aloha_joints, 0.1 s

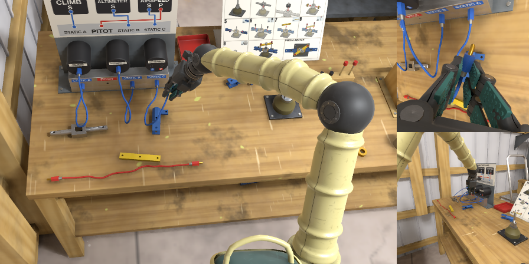R joints 153 16 11 101 1 -36 36, 804 -176 171, 30 33 -89, -52 -72 -45, 13. Torso joints 435. Camera 22 214 1354, 43 -29 -85, -43 -90 9
[2.672, 0.277, 0.195, 1.760, 0.015, -0.625, 0.626, 0.12, 0.435]

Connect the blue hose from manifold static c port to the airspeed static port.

[2.526, 0.364, 0.324, 1.593, -0.026, -0.783, 0.437, 0.00, 0.435]
